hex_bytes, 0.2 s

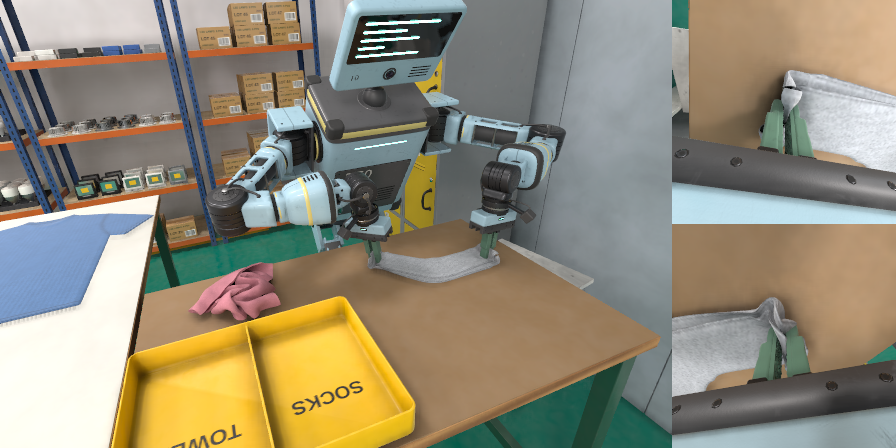R 72 517 861, 17 98 10, -86 9 51, 7. L 368 518 852, -7 100 -4, -90 -9 -43, 5. Base. Camera 1333, -3 43 90, 100 6 0

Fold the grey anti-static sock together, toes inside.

800800800800800800EDC7FD7FA800800800800FFF800800800
